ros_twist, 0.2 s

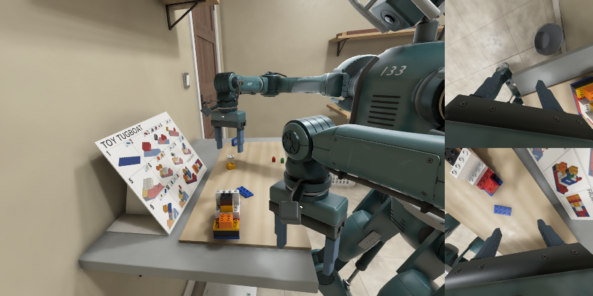R 483 -137 162, 1 2 -100, 83 -55 -1, 76. L 341 254 93, 0 1 -100, 74 -67 -1, 76. Base. Camera 437 571 401, 9 -94 -32, -99 -7 -7

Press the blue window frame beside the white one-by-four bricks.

right_twist: {linear: {x: -0.006, y: -0.314, z: 0.002}, angular: {x: -0.02, y: 0.02, z: -0.98}}
right_gripper: {position: 0.076}
left_twist: {linear: {x: 0.000, y: 0.000, z: 0.000}, angular: {x: 0.00, y: 0.00, z: 0.00}}
left_gripper: {position: 0.076}
cmd_vel: {linear: {x: 0.000, y: 0.000}, angular: {z: 0.00}}
